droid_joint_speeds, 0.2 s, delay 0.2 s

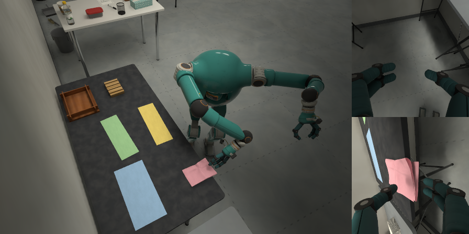R joints 131 19 -105 75 -105 104 144, 585 -47 22, 39 -66 -64, -29 57 -77, 54, tips 0 -36 146, 12 35 147, -12 35 147. L joints 21 95 38 122 -101 88 -41, 498 422 188, 57 12 -82, 20 -98 0, 56, tips 0 37 134, 12 -36 136, -12 -36 136. Torso joints 318. Base. Camera 1147 -297 1136, -62 2 -78, -2 100 4

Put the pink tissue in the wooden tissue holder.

[-0.04, 0.13, -0.11, 0.04, -0.10, -0.07, -0.06, 0.58, 0.000, 0.000, 0.000, 0.000, 0.000, 0.000, 0.000, 0.000, 0.000, 0.00, 0.00, 0.00, 0.00, 0.00, 0.00, 0.00, 0.56, 0.000, 0.000, 0.000, 0.000, 0.000, 0.000, 0.000, 0.000, 0.000, 0.000, 0.000, 0.000, 0.00]
